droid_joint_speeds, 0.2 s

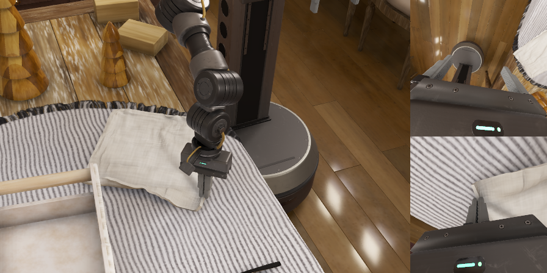R joints 94 38 -125 49 -62 19 -32, 645 -516 32, 10 -5 -99, -66 -75 -3, 2. L joints 141 -15 -114 80 -59 55 -171, 449 -90 351, 0 0 -100, 0 -100 0, 110. Torso joints 655. Camera 1446 -900 1037, -66 31 -68, 40 92 3

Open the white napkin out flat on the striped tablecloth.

[-0.03, -0.03, -0.02, -0.07, 0.02, 0.04, -0.02, 1.00, -0.01, -0.02, -0.02, -0.03, 0.00, 0.01, -0.02, 0.00, 0.000]
